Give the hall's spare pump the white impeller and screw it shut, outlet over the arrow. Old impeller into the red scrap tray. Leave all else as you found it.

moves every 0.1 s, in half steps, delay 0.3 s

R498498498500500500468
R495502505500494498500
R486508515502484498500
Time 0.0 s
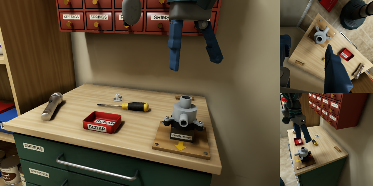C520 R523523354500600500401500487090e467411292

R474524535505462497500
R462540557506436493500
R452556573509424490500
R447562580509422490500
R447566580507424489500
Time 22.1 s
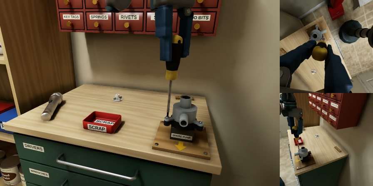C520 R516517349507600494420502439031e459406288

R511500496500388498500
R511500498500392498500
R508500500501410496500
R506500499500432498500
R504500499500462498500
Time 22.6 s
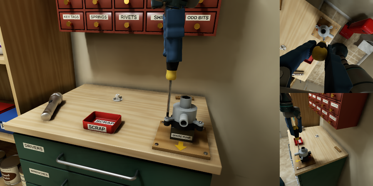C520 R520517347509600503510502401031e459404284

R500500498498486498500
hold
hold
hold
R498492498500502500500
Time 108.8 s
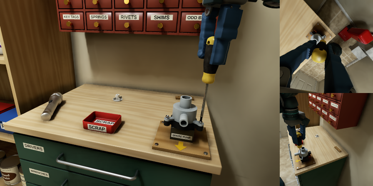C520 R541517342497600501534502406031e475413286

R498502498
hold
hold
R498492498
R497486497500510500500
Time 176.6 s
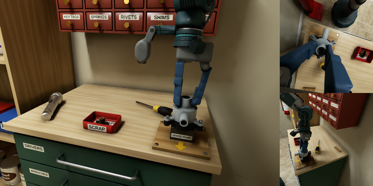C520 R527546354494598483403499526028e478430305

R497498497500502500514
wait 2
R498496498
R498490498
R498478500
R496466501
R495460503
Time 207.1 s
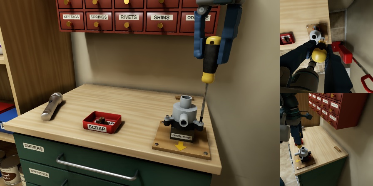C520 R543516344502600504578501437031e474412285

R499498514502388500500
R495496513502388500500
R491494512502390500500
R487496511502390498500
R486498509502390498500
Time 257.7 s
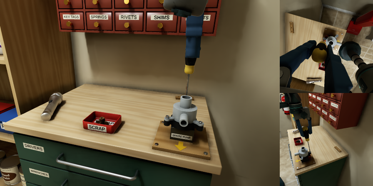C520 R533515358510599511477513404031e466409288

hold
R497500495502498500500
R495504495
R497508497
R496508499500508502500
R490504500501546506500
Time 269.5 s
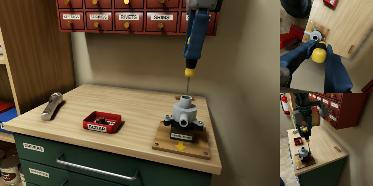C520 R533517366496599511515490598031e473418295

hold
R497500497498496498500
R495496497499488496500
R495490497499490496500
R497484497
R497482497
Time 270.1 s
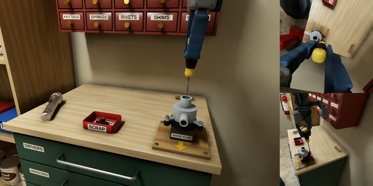C520 R533517365496599511514490598031e473417295

R495486497500492498500
R482490498499456494500
R469496499498416489500
R460498497496394489500
R459498491496392489500
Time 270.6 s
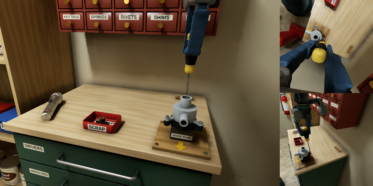C520 R532514365498599510505490599031e472416294

R462498485494392488500
R465498482494392488500
R468498478494390488500
R473496475494390490500
R480496473494392490500
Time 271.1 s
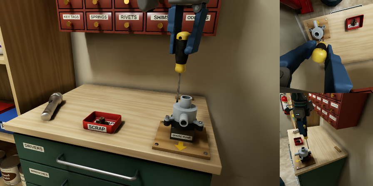C520 R523514364501600506421497562031e466412293

R483498474492392492500
R488498473492390492500
R492496472491390494500
R498494471493392494500
R504494472493392496500
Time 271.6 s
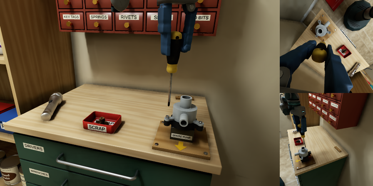C520 R517515358506600503406506467031e460407290

R508496475493390496500
R513496478493390496500
R517496481495390497500
R516496483496394499500
R513496487498412500500
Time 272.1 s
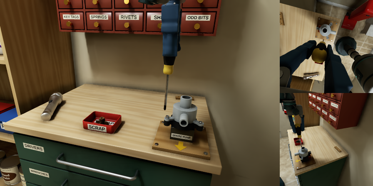C520 R518514352506600503478504402031e459405286

R510496490498434500500
R504496493500462498500
hold
R498496498500498500500
R498496498
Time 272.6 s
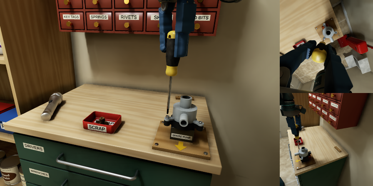C520 R522514349504600504555501417031e461405284

hold
hold
hold
hold
R498500498502498500500
R497504497
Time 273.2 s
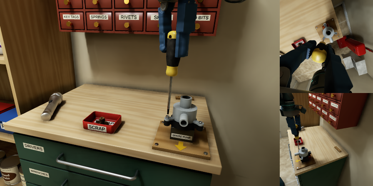C520 R522514348504600504556501417031e462405284

R497508497
R497508497500508500500
R492504492500548500500
R484502488500592500500
R480502489500616500500
R479502495500620502500
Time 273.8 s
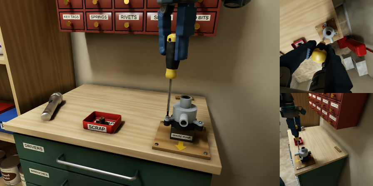C520 R522516348504600505555502416031e462405285

R480502499499618504500
R481504504501618504500
R482504506502620502500
R486502509502620502500
R489502512503618503500
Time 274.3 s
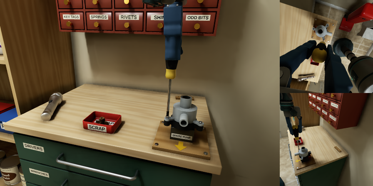C520 R518516347508600499463502407031e459404285

R491502514504618501500
R494502515504620499500
R498502516502620498500
R505502515502618500500
R507502514502618498500
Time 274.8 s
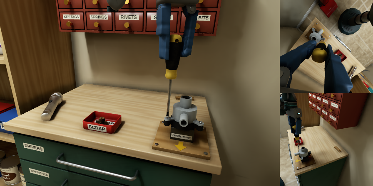C520 R515516350502600493401502490031e460407289

R510502510503620497500
R513502507503620497500
R516502504503618497500
R516502502501618496500
R517502498501620496500
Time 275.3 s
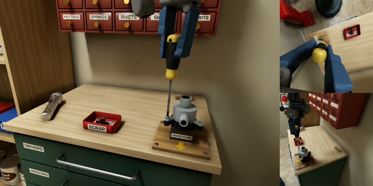C520 R517516354495600494445503583031e464410292

R516502493501620496500
R515502489501618496500
R513502487498618498500
R510502484498620498500
R506502481497620497500
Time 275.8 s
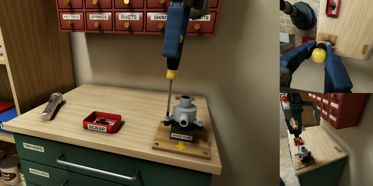C520 R521516355492600501548503588031e467411291

R503502480497620497500
R499502479496616499500
R498502483498596500500
R496502489498572500500
R495502495498540500500
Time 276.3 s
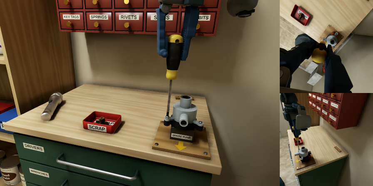C520 R524516351498600507599502487031e465407286

R497502497498516500500
hold
hold
hold
R497492497
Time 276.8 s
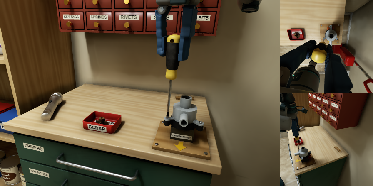C520 R523516350502600506584502446031e464406286

R498486500500492500500
R499484504500454500500
R498490508500412500500
R497496512502392500500
R495498513502390500500
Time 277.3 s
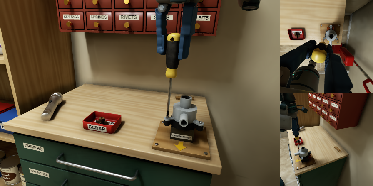C520 R523515350501600506587502450031e463406285

R491496510502388500500
R488496509502388498500
R486496507502390498500
R485496505500390500500
R483496502500388500500
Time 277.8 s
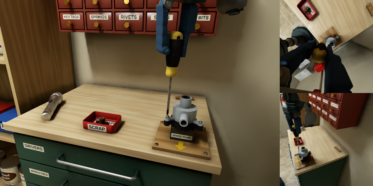C520 R522514354495600504589502545031e465409288

R484498498500388500500
R485496494502388500500
R483496492502388502500
R484496490500388502500
R486498489500388500500
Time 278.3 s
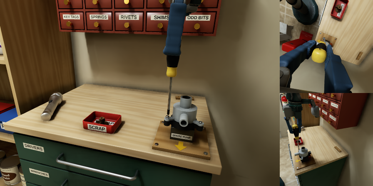C520 R519515355495600498508502600031e465410291

R489498485500390500500
R492496482500390500500
R494496482500388500500
R498496483500388500500
R500496484500388500500
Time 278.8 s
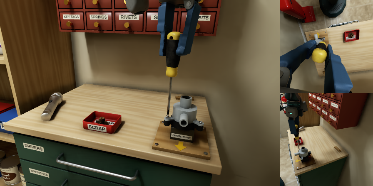C520 R516515353498600494419502559031e462408290

R504498482500388500500
R506498483500388500500
R509496486500388498500
R510496490500388498500
R512496492500392500500
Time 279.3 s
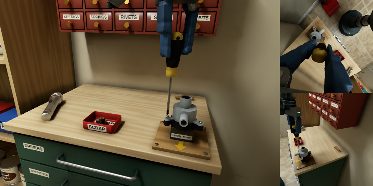C520 R516515349504600496412501452031e459405287

R510496494500410500500
R507496495500432498500
R503496497500462498500
R500496498500486498500
hold
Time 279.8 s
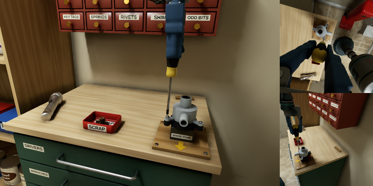C520 R520515347506600501480502402031e460404284

R498496498500500500500
hold
hold
R497498497
hold
hold
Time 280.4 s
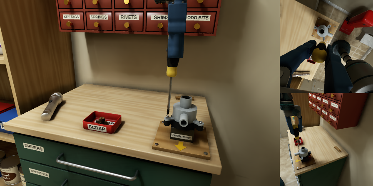C520 R520514347506600501486502401031e460404284

R498496498500498500500
R498498498
R499500496
R497504495
R497506497
R492506498500524500500
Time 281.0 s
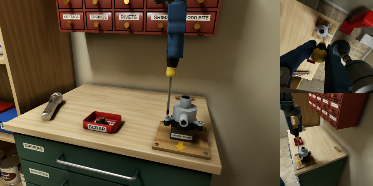C520 R520515347506600501487502401031e460404284

R484502498500568500500
R479502501500600500500
R480502506502612502500
R486500509502612502500
R488500509502612502500
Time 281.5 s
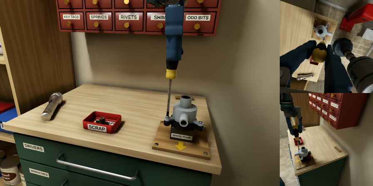C520 R519516347507600500466502406031e459404285

R491500512504612501500
R493500513504612501500
R496500516502612500500
R500500516502612500500
R503500513502612498500
